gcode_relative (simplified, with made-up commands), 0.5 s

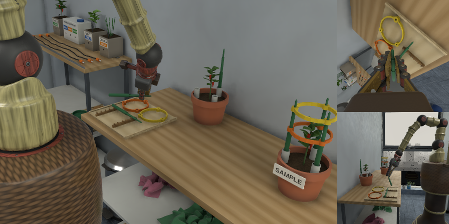R 546 266 950, 30 58 -76, -67 -44 -60, 9. Camera -160 -783 1501, 56 70 -44, 79 -61 3

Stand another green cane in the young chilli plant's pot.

G91 G1 X51.2 Y-36.3 Z68.6 A-19.7 B-24.9 C27.0 S0.0
